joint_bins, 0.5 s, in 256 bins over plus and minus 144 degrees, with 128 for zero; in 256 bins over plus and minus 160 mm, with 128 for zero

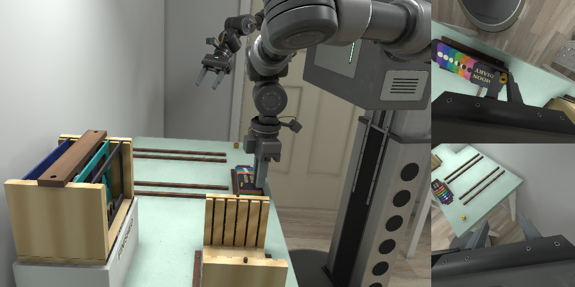R joints 105 93 -115 134 -38 -2 -99, 414 -366 167, 50 50 -71, 71 -71 1, 63. L joints 98 21 -121 129 -63 -11 -168, 379 172 52, 0 0 -100, 2 100 0, 16. Torso joints 706. Camera 662 876 441, -22 -90 -37, -98 21 6

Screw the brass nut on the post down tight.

128 128 128 128 128 128 128 147 128 128 128 128 128 128 128 72 128
